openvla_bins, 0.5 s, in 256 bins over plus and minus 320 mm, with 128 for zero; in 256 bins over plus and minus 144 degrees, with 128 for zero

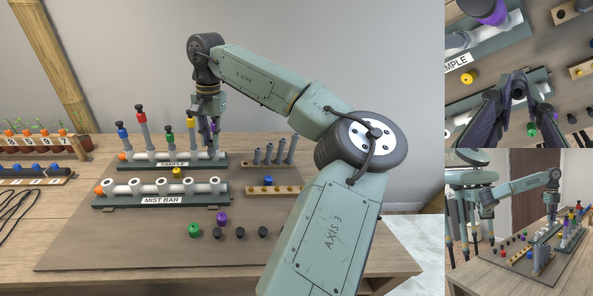R -35 -27 568, 1 81 58, 93 21 -31, 18. Base. Head 0 35. Camera 490, 0 -82 -58

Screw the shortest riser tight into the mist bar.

87 143 112 128 96 105 31 128 128 128 128 128
